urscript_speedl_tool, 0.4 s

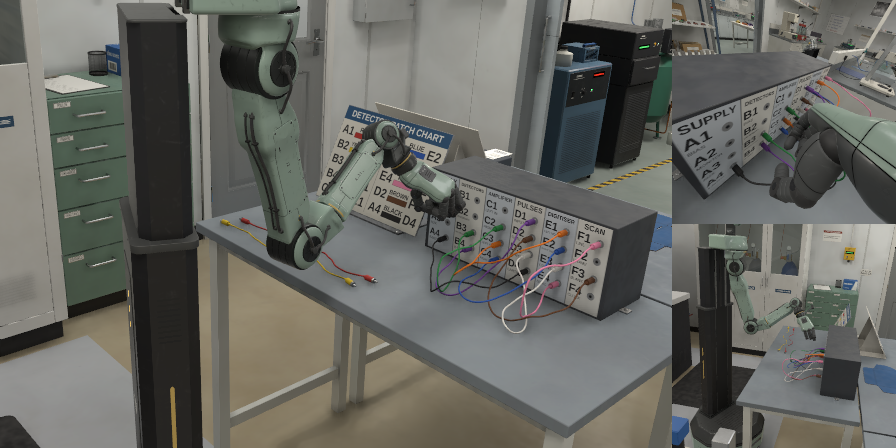R 282 686 1790, 17 93 33, 89 -1 -45, 14, tips 21 32 129, 23 78 130, 8 52 86, -13 48 76. Base. Camera 831, 2 37 93, 100 -4 0

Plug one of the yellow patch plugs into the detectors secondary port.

speedl(in_tool([-0.025, -0.266, 0.020, 0.24, 0.01, -0.62]), a=5)
rq_move(225)
set_thumb([0.003, 0.004, -0.002])
set_index([0.000, 0.000, 0.000])
set_middle([0.000, 0.000, 0.003])
set_ring([0.000, 0.000, 0.003])
set_base([-0.001, 0.000, -0.001])
